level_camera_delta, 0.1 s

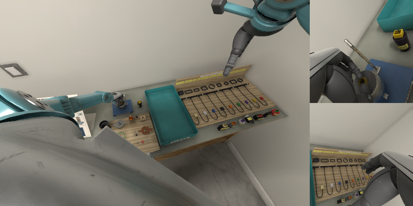R 225 204 310, 0 100 0, 55 0 84, 96, tips 15 -12 123, 21 106 124, 4 106 125. L -257 719 545, 6 100 1, -26 2 -97, 6, tips 18 -32 106, 18 -61 108, 6 -44 64. Base. Camera 781, 0 79 61, 100 0 0

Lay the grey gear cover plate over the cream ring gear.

R500500500 L500500500500500500499t500499500i500500501m500500501 B500500500
